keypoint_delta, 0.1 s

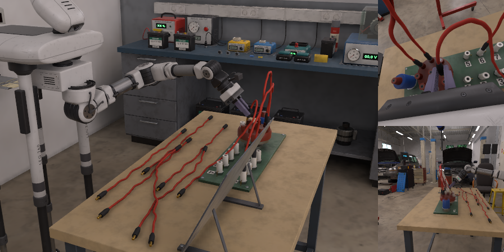R 236 573 1677, 65 71 -26, -43 6 -90, 14. Base. Camera 1566, 0 35 94, 100 0 0

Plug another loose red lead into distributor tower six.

R497511482518477501535475524 B500500500
